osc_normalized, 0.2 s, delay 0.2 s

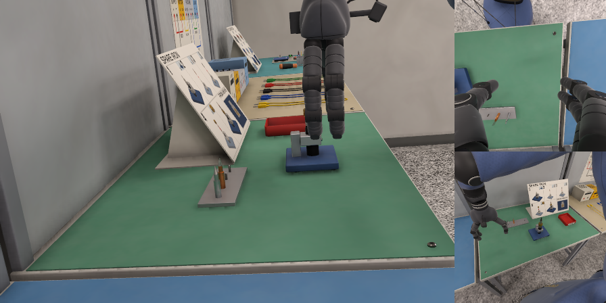R 453 294 178, 0 0 -100, -5 100 0, 119, tips 0 -74 177, 15 68 178, -15 68 178. Base. Camera 354 1046 337, 33 -91 -26, -95 -31 -11

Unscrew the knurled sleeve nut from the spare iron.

[0.065, -0.270, 0.075, -0.002, -0.005, 0.040, -0.17, 0.000, 0.034, 0.000, 0.000, -0.046, 0.000, 0.000, -0.046, 0.000, 0.000, 0.000, 0.000]
